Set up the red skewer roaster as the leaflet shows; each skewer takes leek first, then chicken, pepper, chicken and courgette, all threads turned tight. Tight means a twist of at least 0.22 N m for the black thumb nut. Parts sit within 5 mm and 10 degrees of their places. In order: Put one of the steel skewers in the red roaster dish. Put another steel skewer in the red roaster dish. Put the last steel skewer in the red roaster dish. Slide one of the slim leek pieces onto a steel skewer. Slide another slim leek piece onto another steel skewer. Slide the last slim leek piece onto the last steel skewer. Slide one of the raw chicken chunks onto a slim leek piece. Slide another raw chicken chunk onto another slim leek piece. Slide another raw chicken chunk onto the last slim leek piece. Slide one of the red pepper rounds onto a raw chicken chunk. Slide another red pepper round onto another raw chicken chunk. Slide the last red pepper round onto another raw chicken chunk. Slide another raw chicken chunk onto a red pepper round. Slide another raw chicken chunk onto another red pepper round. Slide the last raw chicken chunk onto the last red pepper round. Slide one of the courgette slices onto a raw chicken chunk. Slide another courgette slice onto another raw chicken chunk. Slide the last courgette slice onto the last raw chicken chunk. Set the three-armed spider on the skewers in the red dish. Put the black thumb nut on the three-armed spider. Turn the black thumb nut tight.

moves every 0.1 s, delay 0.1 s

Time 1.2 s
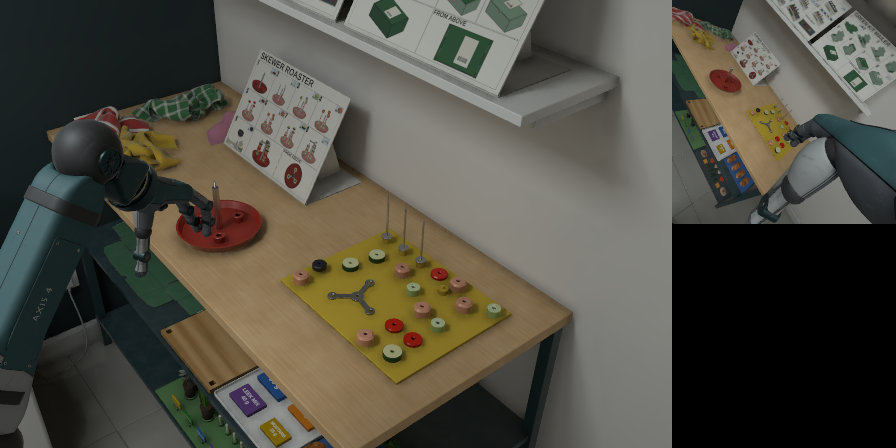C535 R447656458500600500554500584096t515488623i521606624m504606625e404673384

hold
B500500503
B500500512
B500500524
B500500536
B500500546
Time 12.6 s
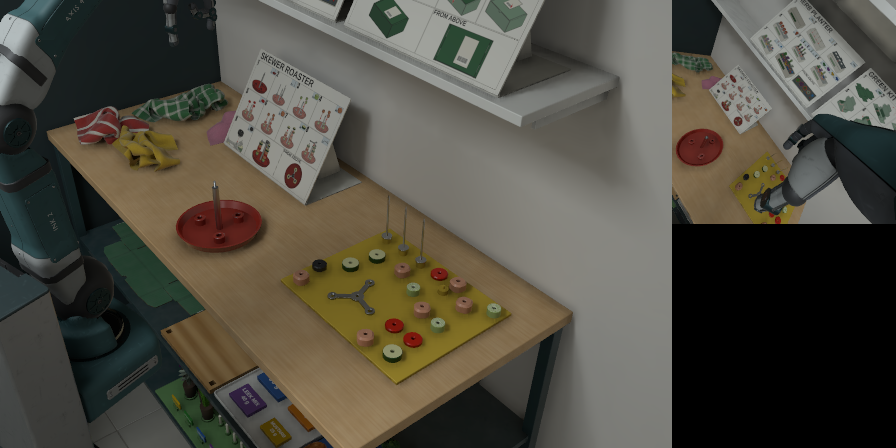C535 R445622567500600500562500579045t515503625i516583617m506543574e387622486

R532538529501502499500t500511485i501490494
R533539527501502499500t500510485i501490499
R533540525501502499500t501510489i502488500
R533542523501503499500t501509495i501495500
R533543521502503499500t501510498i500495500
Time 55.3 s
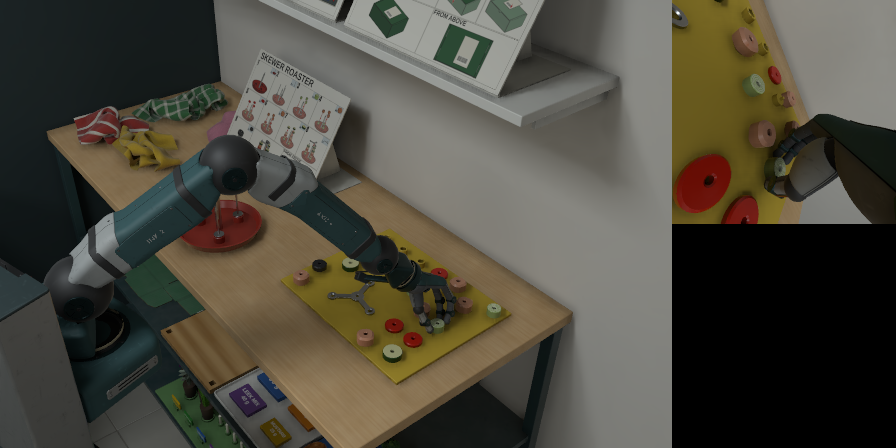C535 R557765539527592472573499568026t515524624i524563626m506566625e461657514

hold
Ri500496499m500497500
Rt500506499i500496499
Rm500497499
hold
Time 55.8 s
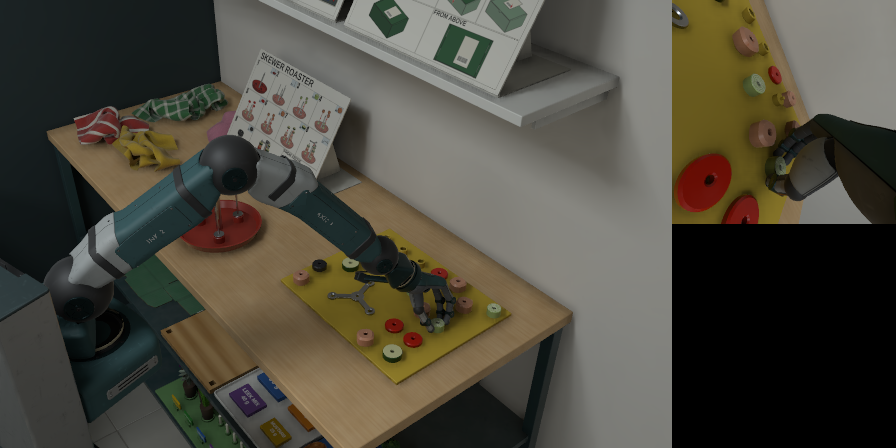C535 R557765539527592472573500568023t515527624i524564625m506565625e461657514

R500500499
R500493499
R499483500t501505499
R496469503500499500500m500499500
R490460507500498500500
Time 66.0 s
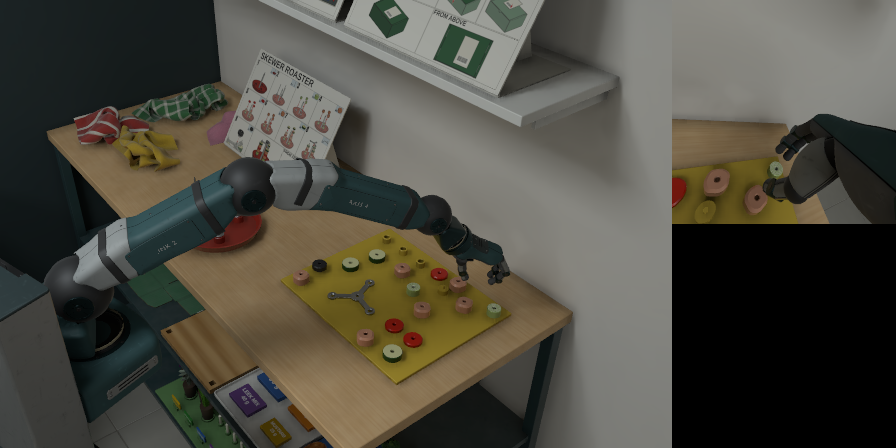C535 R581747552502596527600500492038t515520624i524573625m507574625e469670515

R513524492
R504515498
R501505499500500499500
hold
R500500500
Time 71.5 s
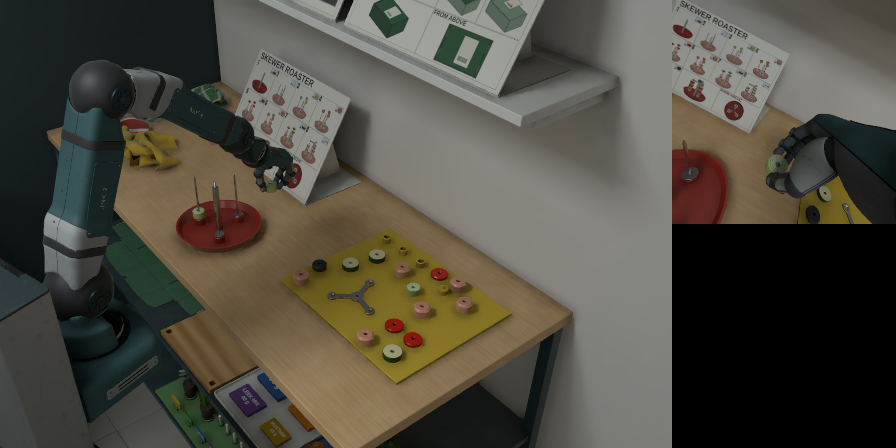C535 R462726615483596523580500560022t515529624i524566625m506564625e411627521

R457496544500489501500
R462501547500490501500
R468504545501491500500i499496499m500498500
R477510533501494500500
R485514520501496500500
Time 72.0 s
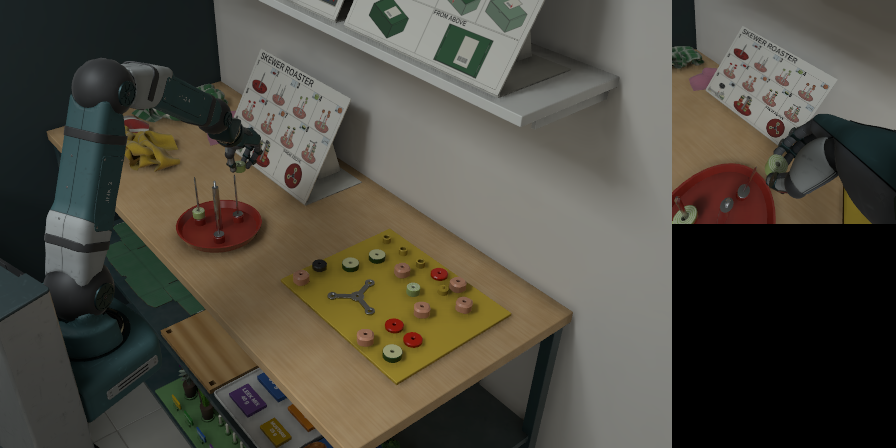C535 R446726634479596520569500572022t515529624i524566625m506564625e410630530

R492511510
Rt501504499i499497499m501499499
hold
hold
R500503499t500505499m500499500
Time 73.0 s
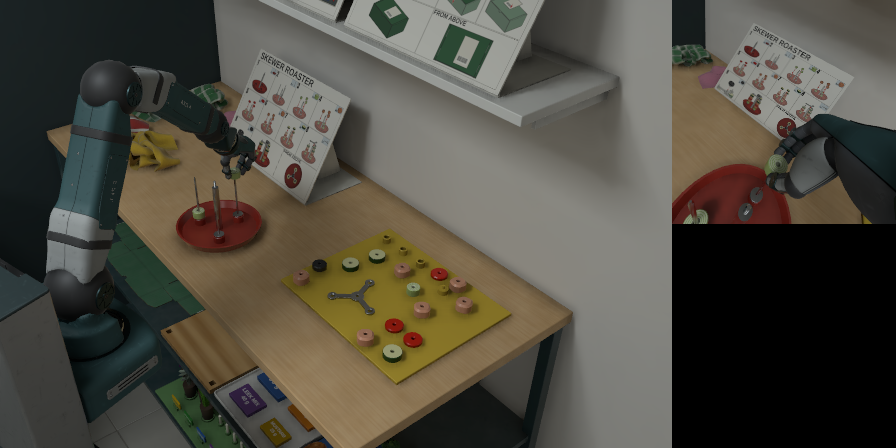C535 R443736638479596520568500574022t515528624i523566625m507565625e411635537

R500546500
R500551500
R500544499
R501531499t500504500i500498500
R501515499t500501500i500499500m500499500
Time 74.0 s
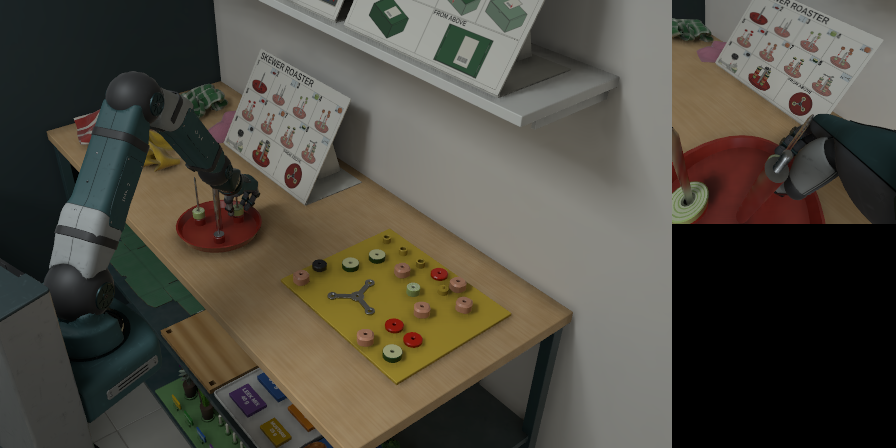C535 R443760637479596520568499574034t515523625i524572626m507571626e416644549

Rm500503500
hold
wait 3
R500487500
R500472500
R500457500
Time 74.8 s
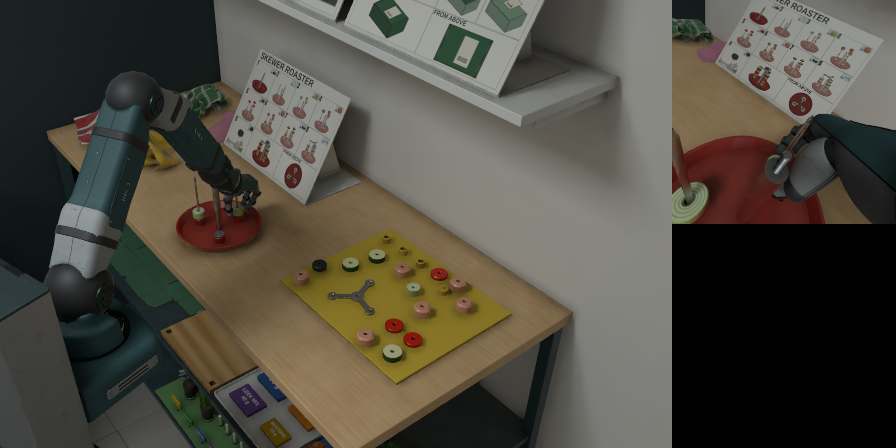C535 R443758638479596520568500574038t515520625i524573626m507574626e415643548

R500449499
R501445498
R504447495499501500500
R513458482499504501500
R523473469500507500500
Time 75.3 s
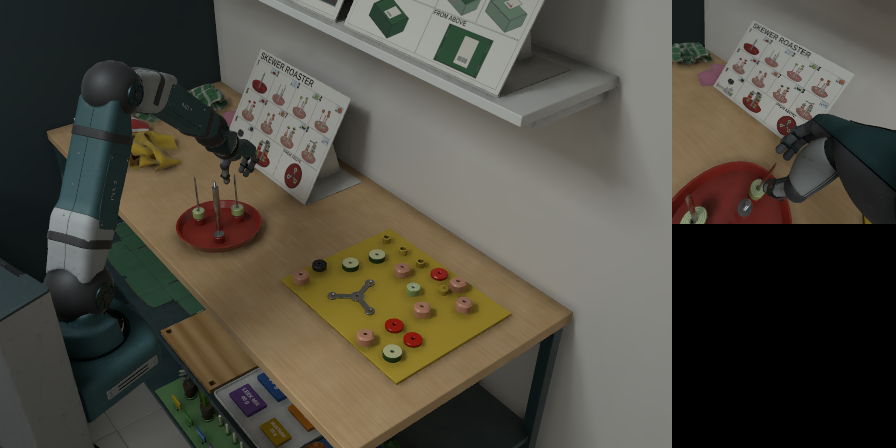C535 R444730636479596520569500573039t515520625i524573626m507574626e410631532

R530490459500509500500
R534502456500510500500
R538508458499511500500
R542510461499511500500
R546511465499512500500
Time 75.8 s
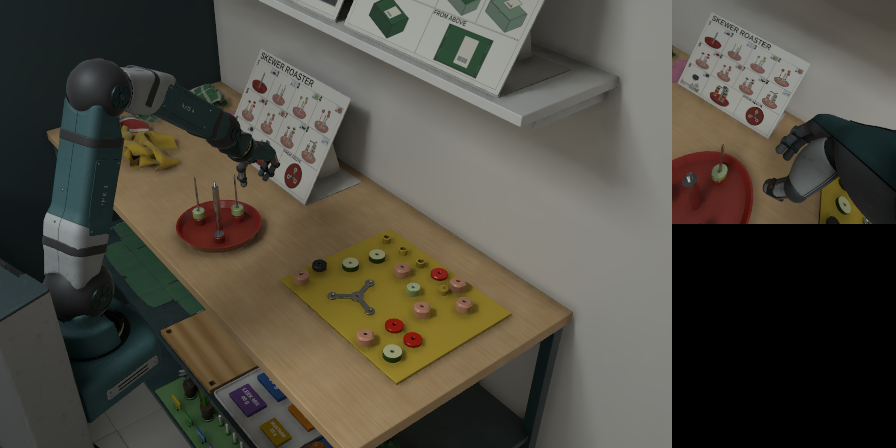C535 R459727617482595524579500561039t515520625i524573626m507574626e411627522

R549512469500512500500
R551512470500512499500
R552511470500511499500
R551512470499511500500
R551512471499511500500
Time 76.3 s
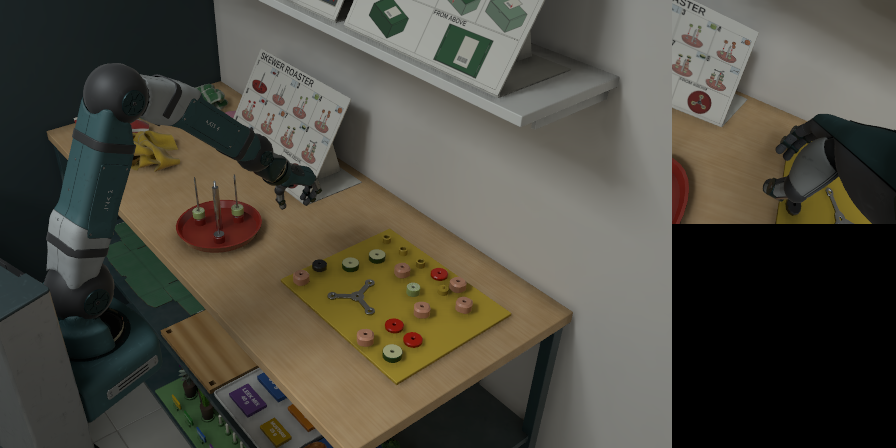C535 R483733601487595527590500543039t515520625i524573626m507574626e418629521

R552512471500511499500
R552511470500511499500
R551511470500510499500
R550511470500510499500
R550512470500510499500
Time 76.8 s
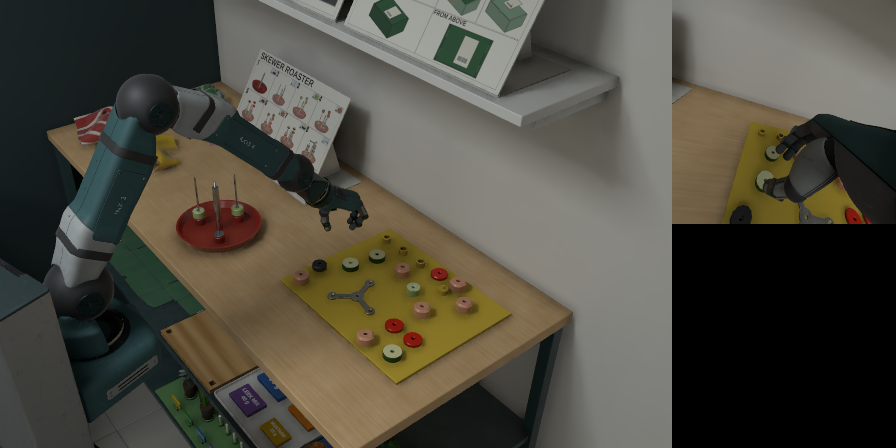C535 R509738587492596529597500525039t515520625i524573626m507574626e430634521

R551512471500509500500
R551512471500509500500
R550513471500508499500
R546517472500507499500
R540522476500506499500
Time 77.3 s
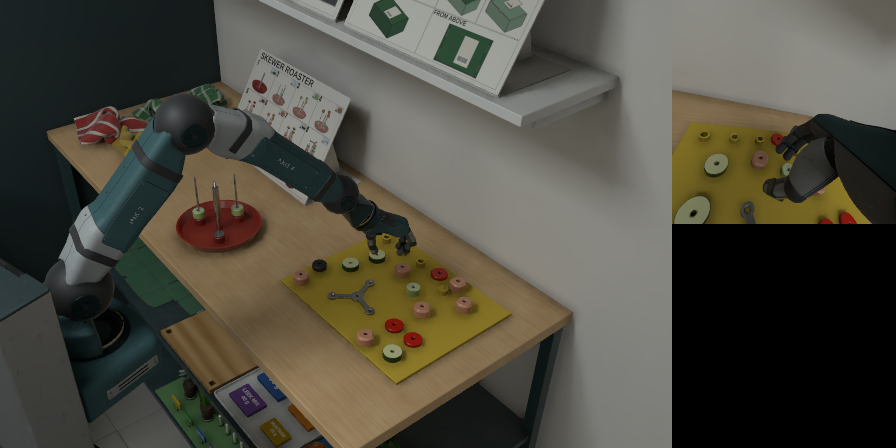C535 R537745571498596529600500507039t515520625i524573626m507574626e447645520

R527526484500504499500
R514525491500502500500
R505516495
hold
hold
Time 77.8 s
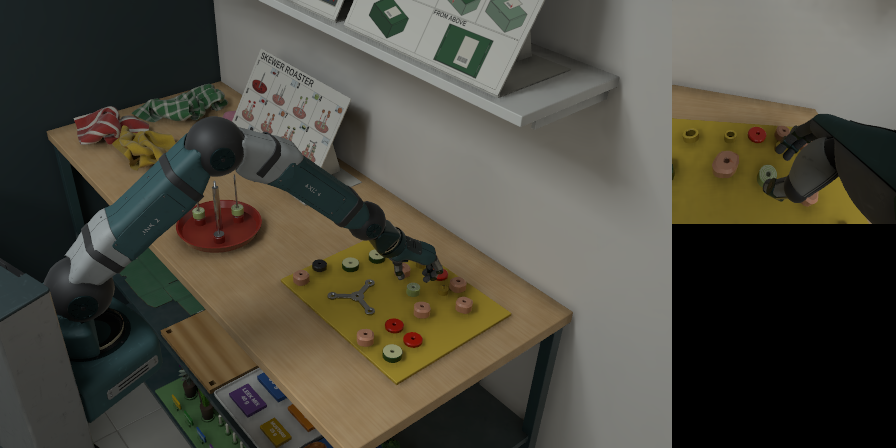C535 R547756566499596529600501502039t515520625i524573626m507574626e455652520

hold
R501510503
R501520505
R501524504
R500520501
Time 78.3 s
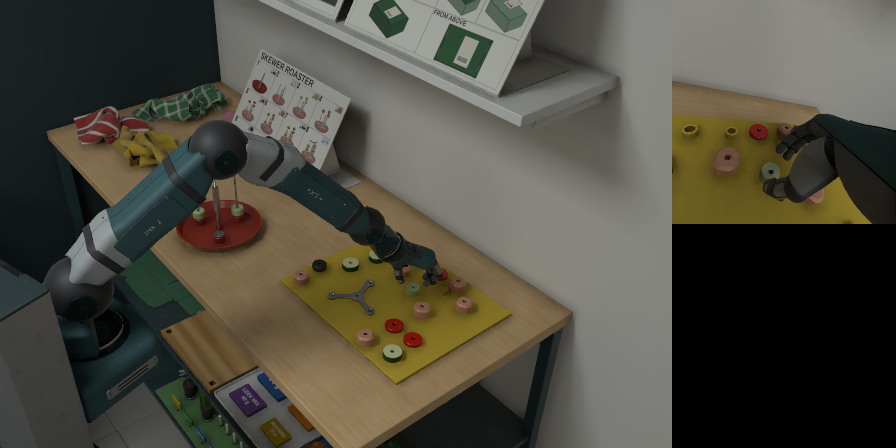C535 R547760566499596529600500502039t515520625i524573626m507574626e456654521

R499512500
hold
R500501500
Rt500507500i500495500m500495500
hold
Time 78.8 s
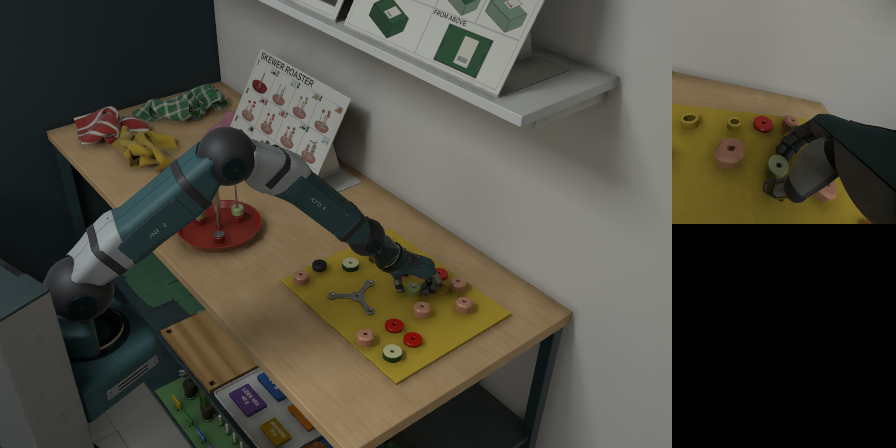C535 R547765567499596529600500502038t515520625i524573626m507573625e458657522

Rt500507500i500494500m499495500
Rt500506500i500494500m499495500
R500500500t500506500i500494500m500495500
Rt500500499i500500499m500495500
Rt501505498i500497499m500499499
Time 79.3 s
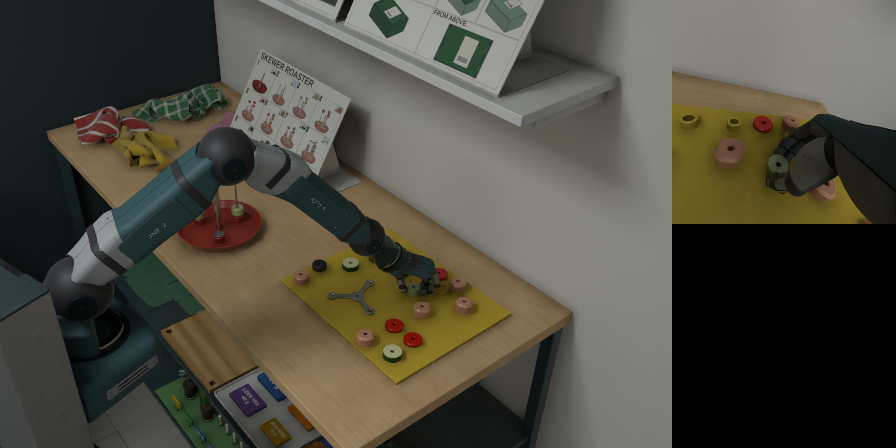C535 R547765567499596529600500502024t515527625i524566626m507566626e458657522

Rt501510498i499495499m500498499
Rt501510498
hold
Rt501508498m500497499
hold
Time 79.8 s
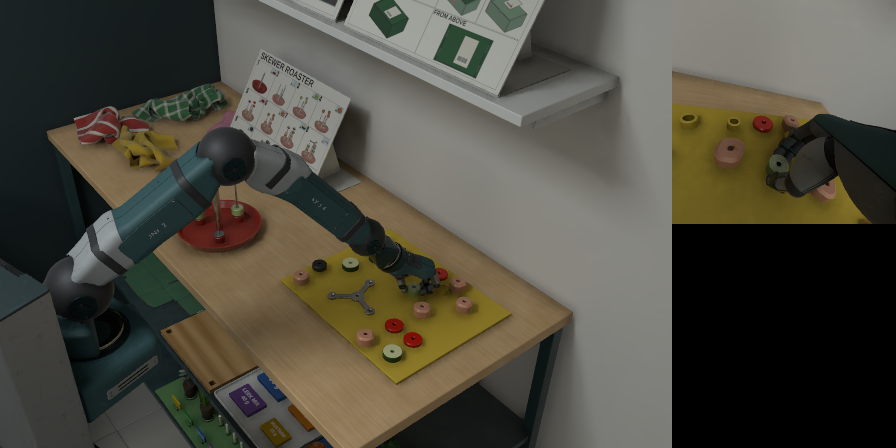C535 R547765567499596529600500502022t515529625i524566626m507566625e458657522

hold
R500491500
R499481501
R495467503500499499500
R488459507500498500500
R474462514500496500500
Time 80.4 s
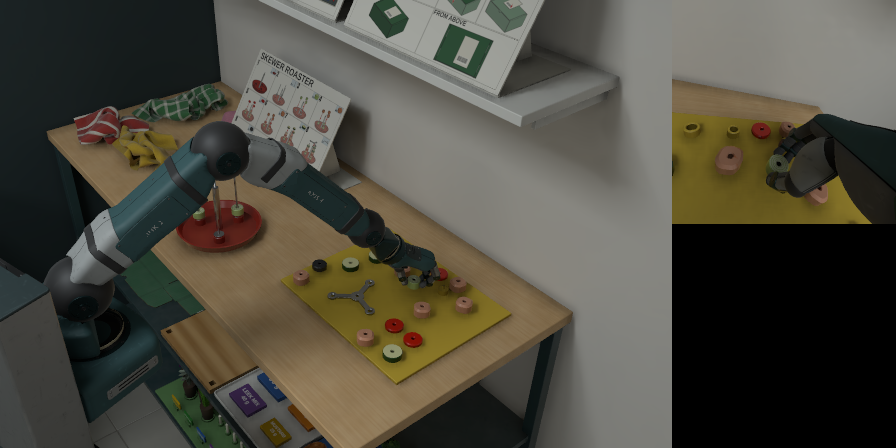C535 R546758567499596529600500503022t515529625i524566626m507566625e455653521

R461471521500494500500
R453479526500492500500
R450484528500491501500
R449487529500491501500
R449486530500490501500
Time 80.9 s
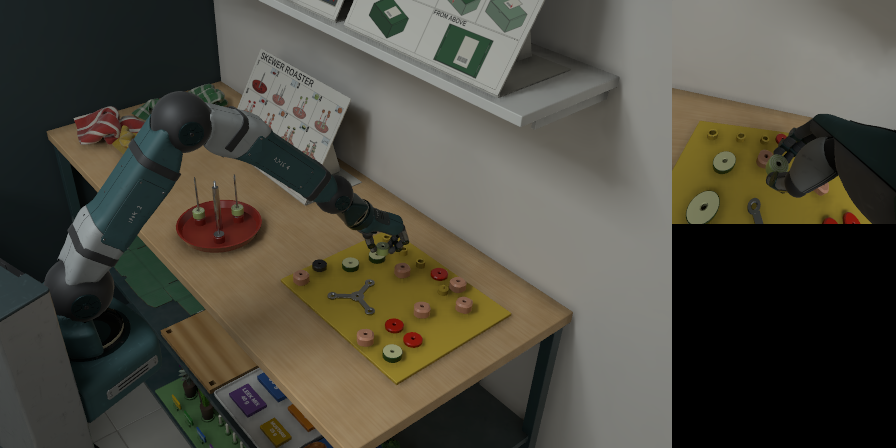C535 R524743579496596529599499516022t515529625i524566626m507566625e437638521

R449486530500490500500
R449486530500490500500
R449487530500489501500
R448486531500489501500
R448486531500489501500
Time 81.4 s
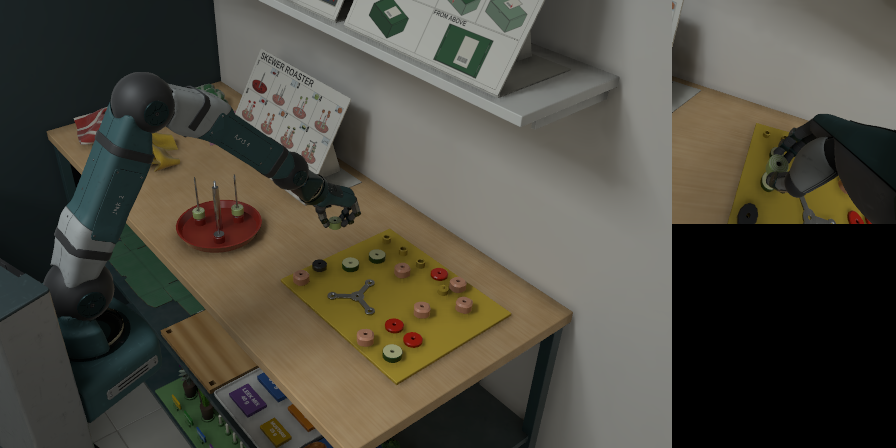C535 R498736593491596528594499533022t515529625i524566626m507566625e423631521

R447486530500488501500
R447486530500488501500
R447486531500488500500
R447487530500488500500
R446488528500488501500
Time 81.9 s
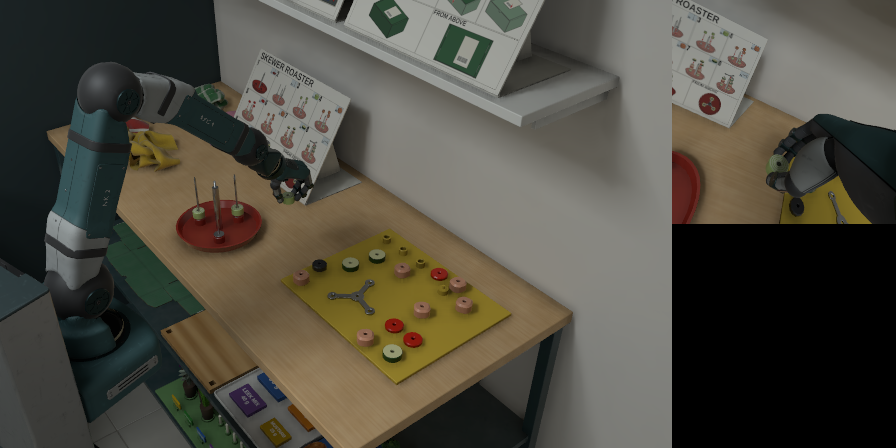C535 R472728607485596525585499553022t515529625i524566626m507566625e412627519

R443490523500488501500
R441493517500488501500t500507499
R441498510500488500500
R445504505500489500500
R459510503501492501500
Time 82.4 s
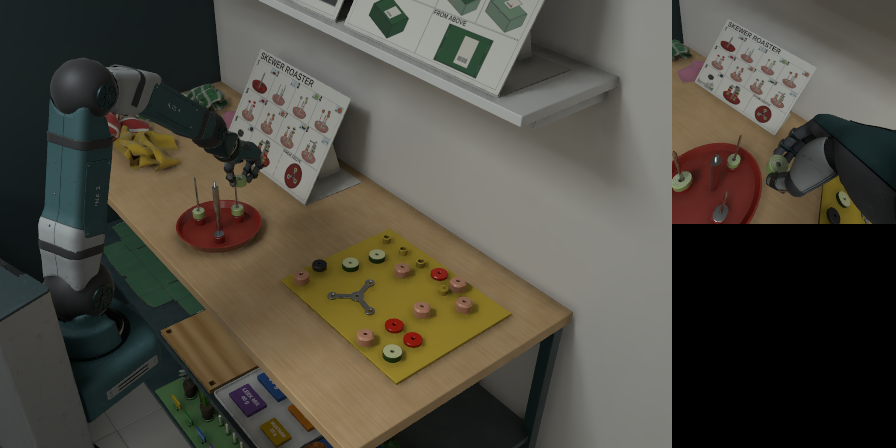C535 R443725615480596521572500570022t515529625i524566626m507566625e404625516

R474515502500496501500
R487511502500498501500
R494505501
hold
hold
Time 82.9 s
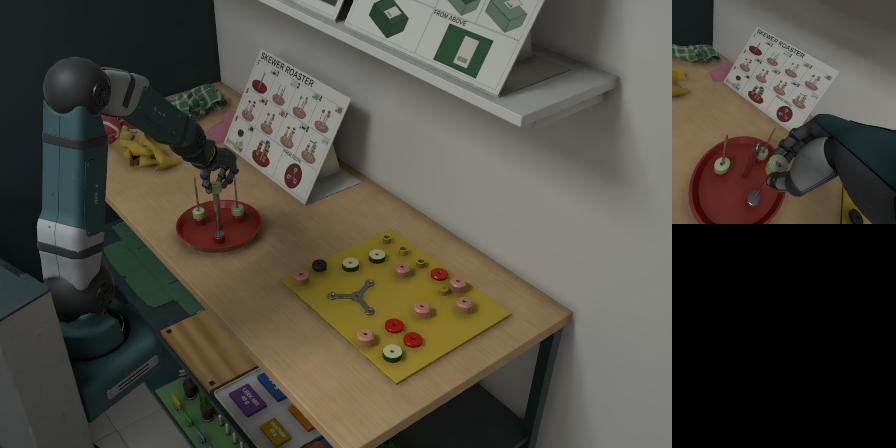C535 R434730616479596520568500574022t515529625i524566626m507566625e403625518

hold
hold
R499502500
R499505500
R499509500
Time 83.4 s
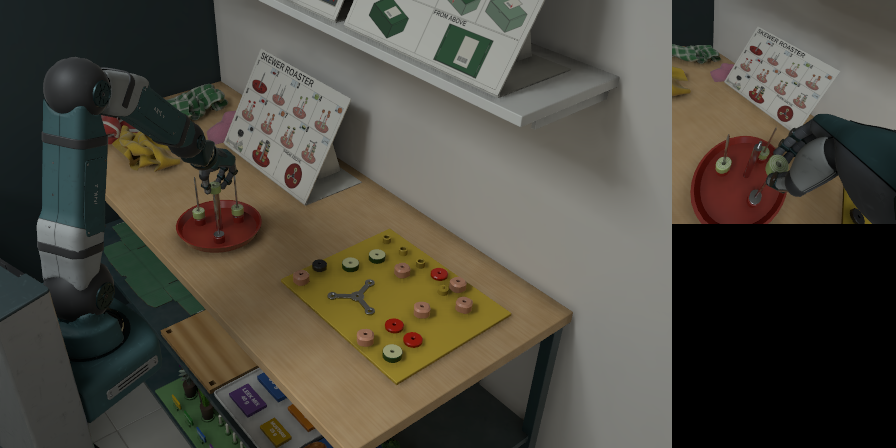C535 R433731616478596520568500574022t515529625i524566626m507566625e403625518

R500513500
R500524500
R500536500
R500547500
R500551500
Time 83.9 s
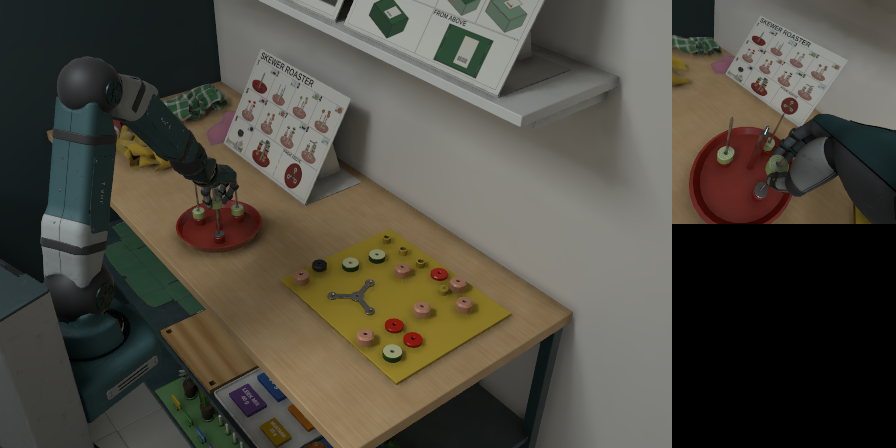C535 R433743616478596520568500574022t515529625i524566626m507566625e406628525

R500544499
R500531499t501506498i500497499m500498499
R501516499t500502500i500499500m500499500
Rt500499500i500501500m500501500
Rt500497500i500503500m500503500
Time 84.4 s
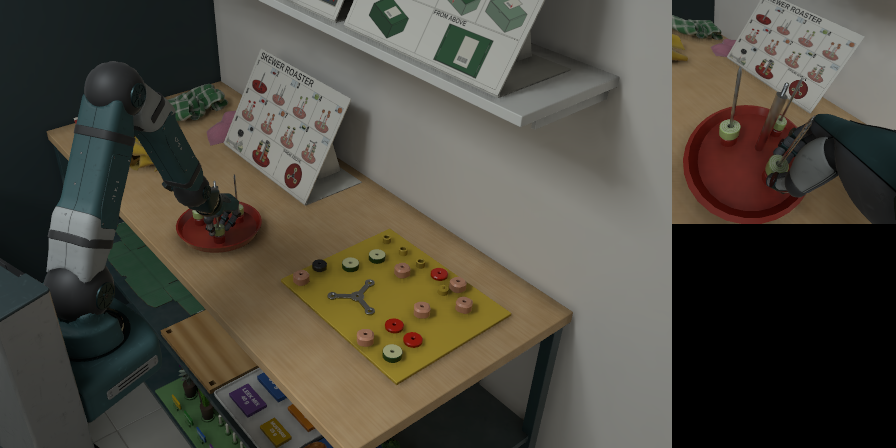C535 R433760616478596520568500574024t514528625i524566626m507567625e411635539

R500499500t500495500i500505500m500505500
Rt501491500i500508500m500509500
Rt501494499i500505499m500504500
hold
hold
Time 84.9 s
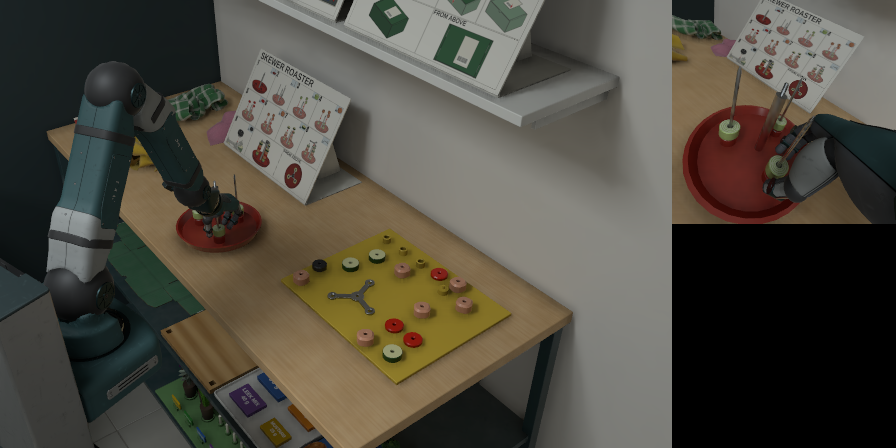C535 R433760616478596520568500574039t515520625i524574625m507574625e411635539

Rt500501500
Rt500501500i500499500
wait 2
R500487500
R500471500
R500456499
R500449499
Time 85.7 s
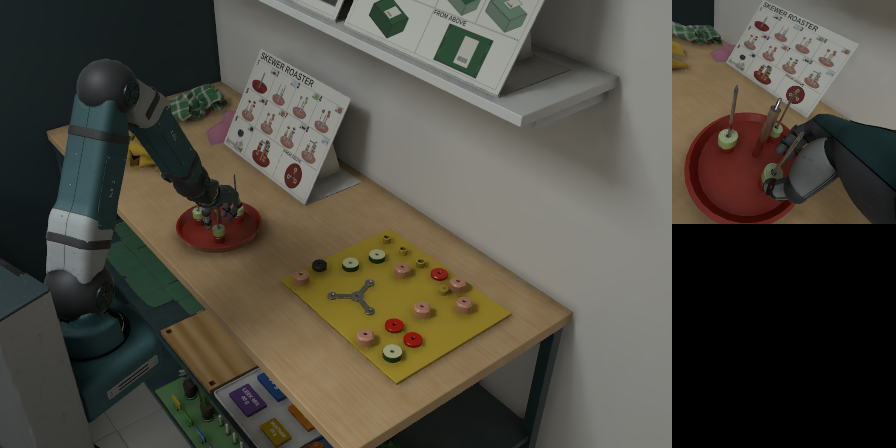C535 R433749616478596520568500574038t515520624i524573625m507574625e408630531

R501445500
R504446498499499499500t500499500i500502500m500501500
R512458493498498496500
R521475488497497494500t500497500i500503500m500502500
R528491486497497493500
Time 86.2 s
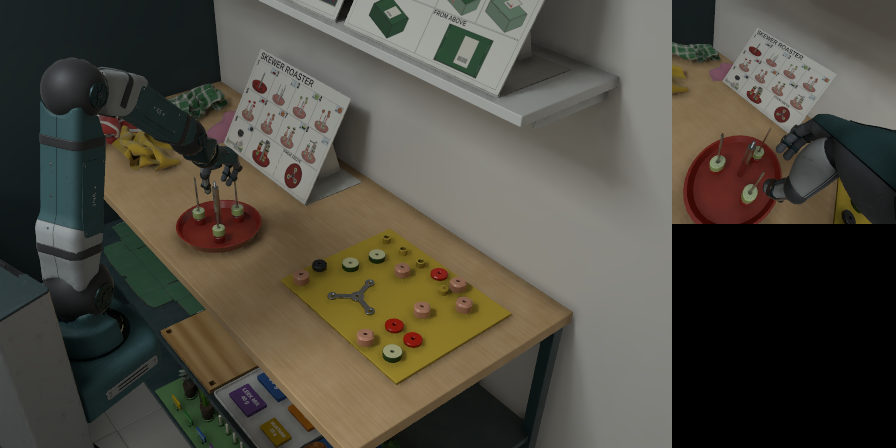C535 R437727613482597518566498575040t515520624i524575625m507574625e403624516

R530501484496497492500t500497500i500502500m500502500
R531506481496497492500
R532507478496498492500
R532508473496500493500m500501500
R533508469496501493500
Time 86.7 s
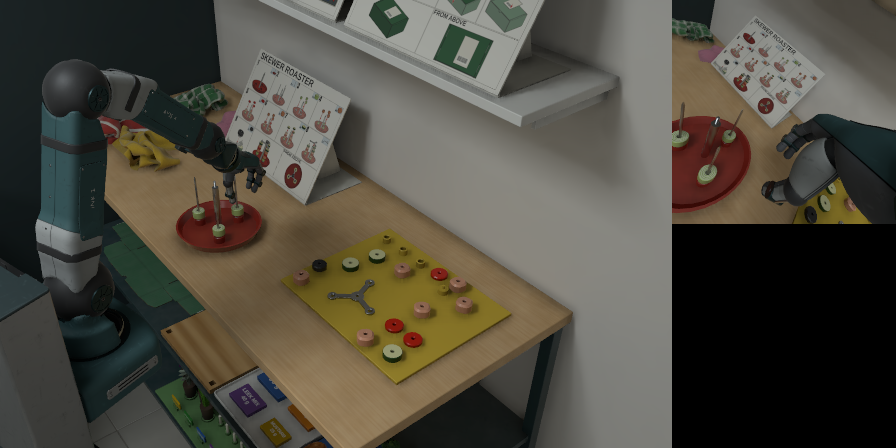C535 R453728604495599511562495578045t515517624i524577625m507577625e405624513

R533509465496502494500
R533509463496503494500
R533509462496504495500
R533509463496504495500
R533509463496504495500
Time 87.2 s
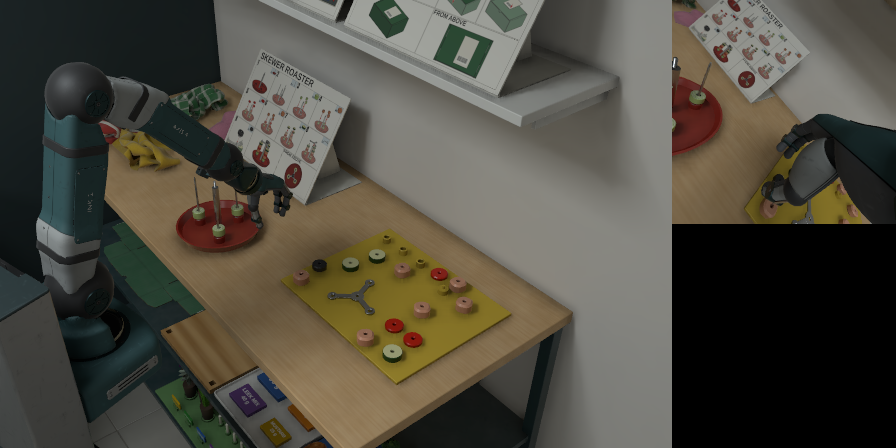C535 R469732586505600505566493575046t515516624i524577625m507577625e407624510

R533509462495504495500
R533509462495504495500
R533509462495504495500
R533509462495504496500
R533510462494504496500
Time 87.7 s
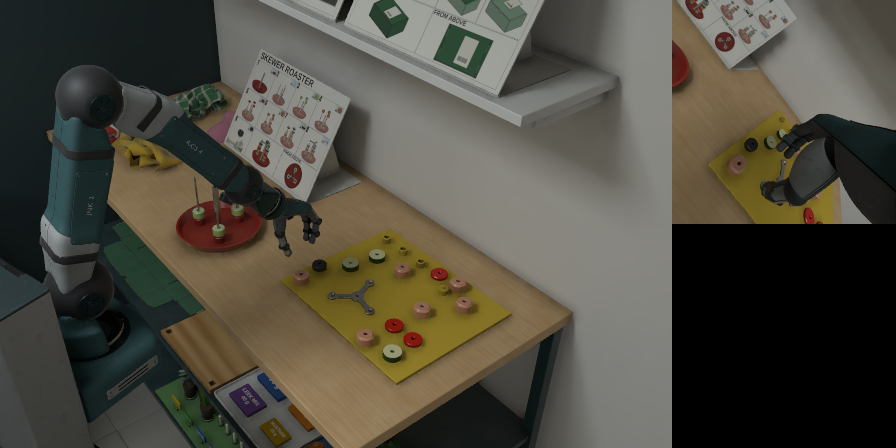C535 R487738565514599495571494571046t515516624i524577625m507577625e412624508

R534509462494503496500
R534509462494503496500
R533509462494504496500
R532510462494503497500
R533509462494503497500
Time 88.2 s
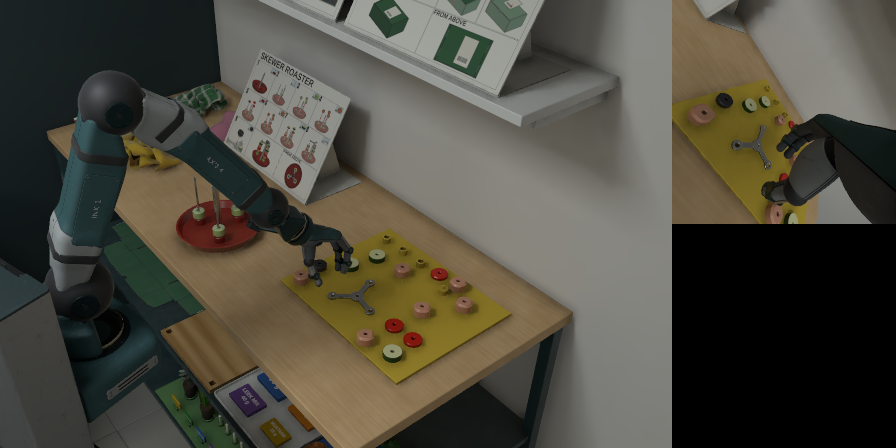C535 R503742548518597485574496567046t515516624i524577625m507577625e419626508

R533510462494503497500
R531515464494502497500
R526521469495502498500
R518525479497501498500
R510524488
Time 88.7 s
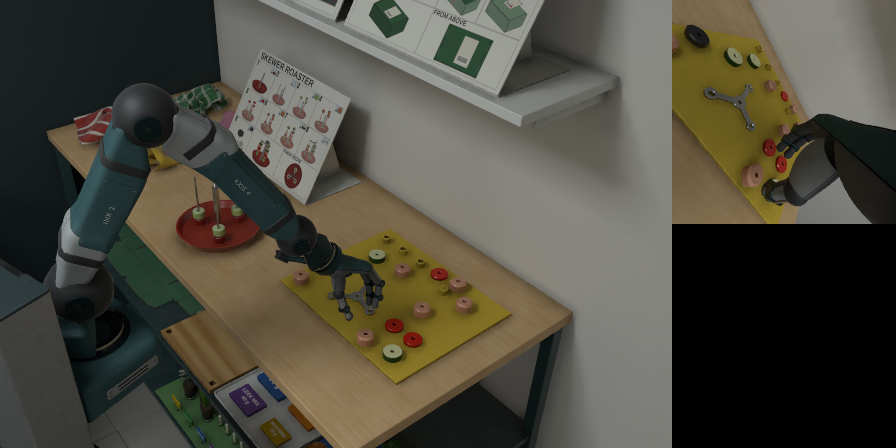C535 R518752530521594475577500564046t515516624i524577625m507577625e434632506

R503516495499500499500
hold
hold
hold
R500510500
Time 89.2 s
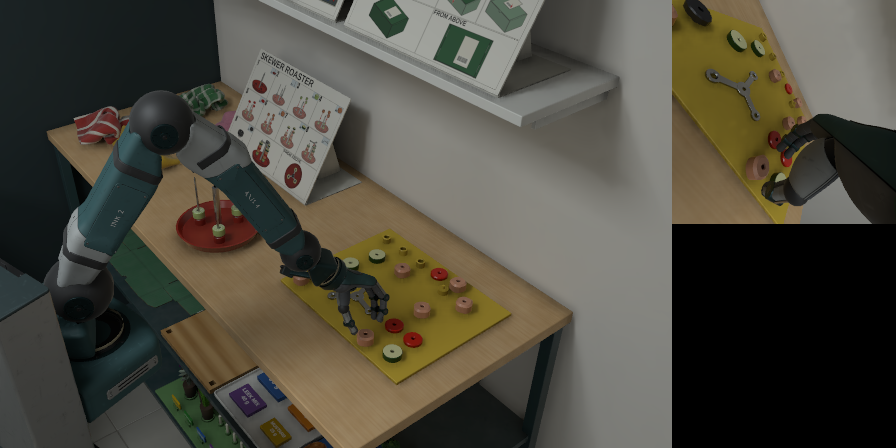C535 R519756528522594474577500564046t515516624i524577625m507577625e437634507

R500521500
R500524501
R500520501
R499511500
R499504500
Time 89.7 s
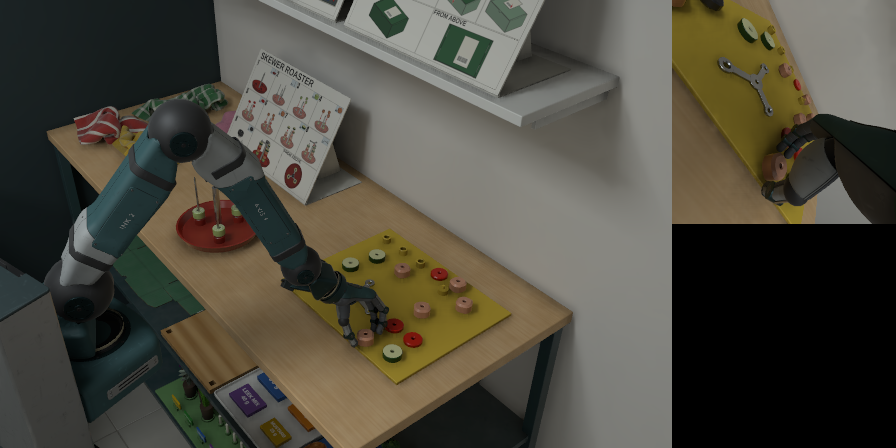C535 R519765529522594474577500564046t515516624i524577625m507577625e444639509

hold
Rt500505500i500496500m500495500
hold
Rt500505500i500496500m500495500
Rt500504500i500496500m500495500
Rt500504500i500496500m500495500
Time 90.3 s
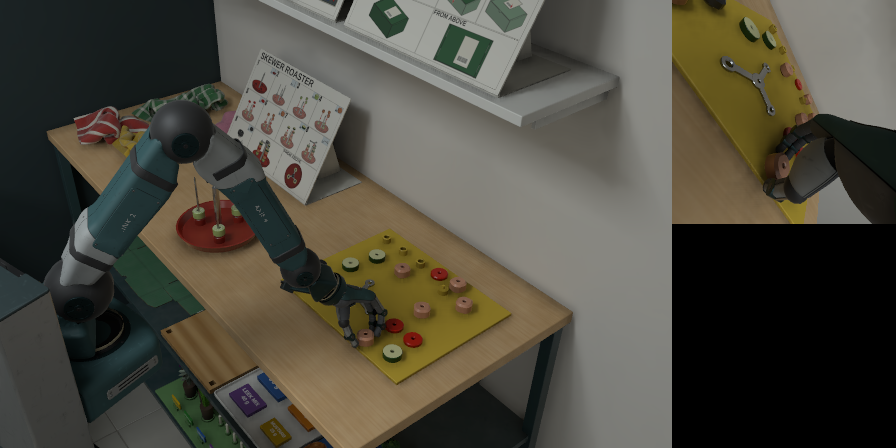C535 R519765529522594474577500564037t515521624i524573625m507572625e444639509

Rt500504500i500496500m500495500
Rt500501500i500496500m500499500
Rt500499500i500496500
Rt500503499i499500500m500497499
Rt501509499i499499500m499495499
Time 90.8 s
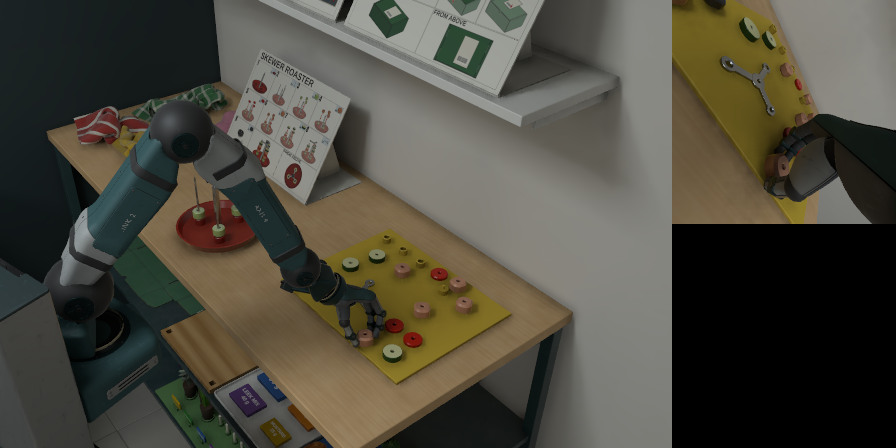C535 R519765529522594474577500564031t515522625i524568625m507568626e444639509

Rt500506499i499501500m500497499
Ri500499500m500497499
hold
Rt500505499
hold
R500499500i500498499
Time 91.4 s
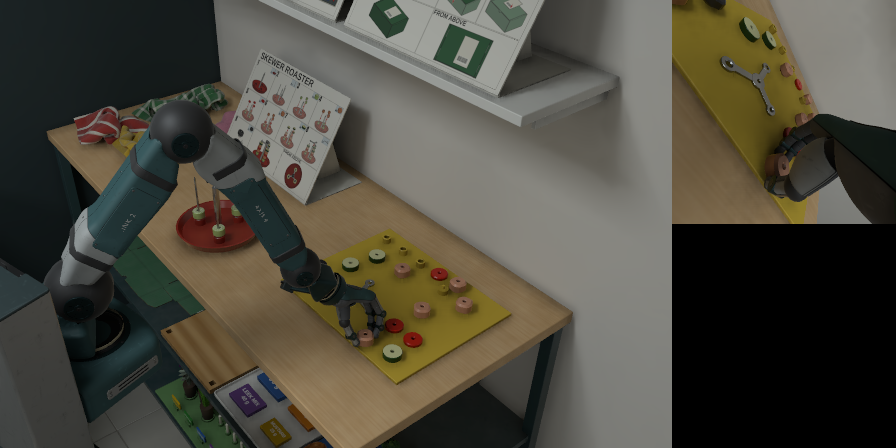C535 R519765529522594474577500564029t515524624i524569626m507568626e444639509

R500491500
R500481500
R496469504500499500500
R491461510500497500500t500506499
R481463521500494500500m500496499
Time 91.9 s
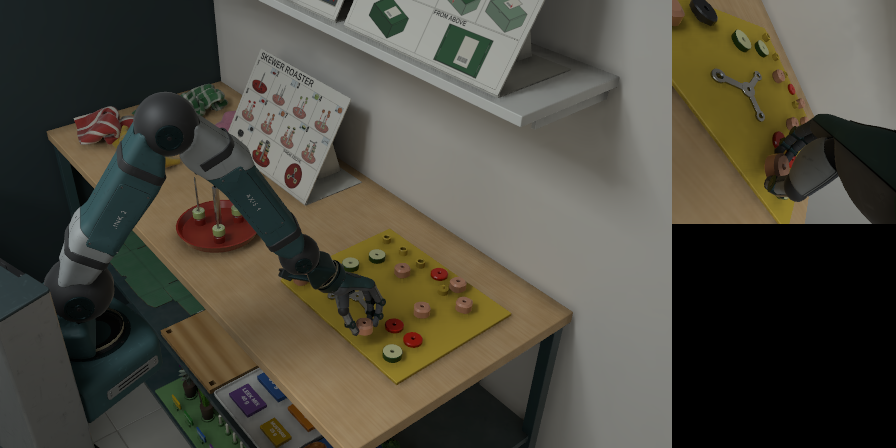C535 R517753531523594474575499566029t515524624i524568625m507568626e435633507

R472471532500491500500
R466479539500489501500t500507499
R464484542500488501500
R462487543500487501500
R461488544500486500500
